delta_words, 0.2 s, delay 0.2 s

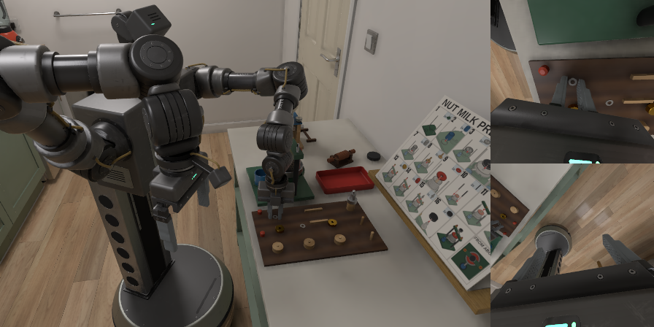R -111 424 439, 0 100 0, -37 0 -93, 110. L 83 748 795, 0 100 0, 99 0 -11, 20. Base. Camera 768, -1 56 83, 100 2 0

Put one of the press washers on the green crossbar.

R right 0 L right 1 up 17 away 3 tipaway 0 close 8 B500500500
